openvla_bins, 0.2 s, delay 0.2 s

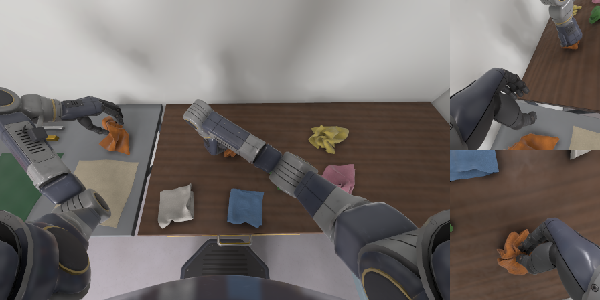R 16 -22 727, 65 -8 75, -46 74 48, 0, tips 15 34 124, 22 50 125, 5 49 127, -13 47 122, -28 49 110. L -371 -79 604, 19 39 90, -75 65 -12, 40, tips 15 -19 125, 21 -74 126, 4 -75 125, -12 -75 122, -28 -77 109. Base. Head 0 57. Camera 1470, 0 -54 -84

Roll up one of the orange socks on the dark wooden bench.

128 128 127 139 140 122 0 128 128 128 128 128 128 128 128 128 128 128 128 128 128 128 128 128 128 128 128 128 104 128 128 128 128 128 128 128 128 128 128 128 128 128 128 128 128 128 128 128 128
